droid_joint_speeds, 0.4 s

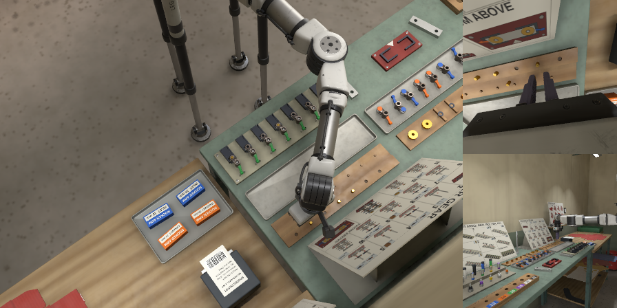R joints -26 86 86 62 -85 -92 -49, 886 -64 909, -2 0 -100, 22 -97 0, 16. Torso joints 669. Base. Camera 1161 -326 2236, -36 10 -93, 40 92 -5

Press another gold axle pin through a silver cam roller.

[0.07, -0.03, 0.00, -0.18, 0.03, 0.03, 0.11, 0.85, 0.000, 0.000, 0.000, 0.000]
